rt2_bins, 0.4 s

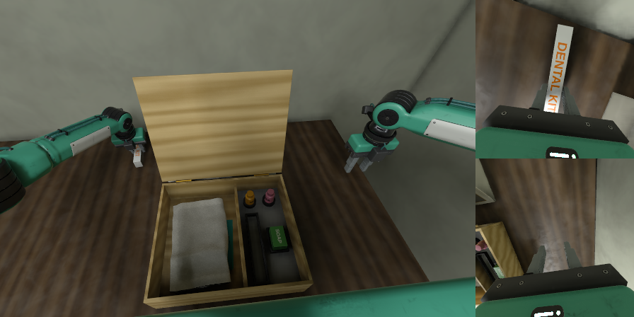R 502 -402 182, 0 0 -100, 1 -100 0, 38. L 793 345 32, 26 5 -96, 14 -99 -1, 31. Base. Head -6 49. Camera 134 -9 686, 65 -6 -75, -10 -100 0

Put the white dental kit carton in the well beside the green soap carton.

0 128 128 128 128 128 128 167 128 129 128 128 128 128 197 128 128 128 128 128
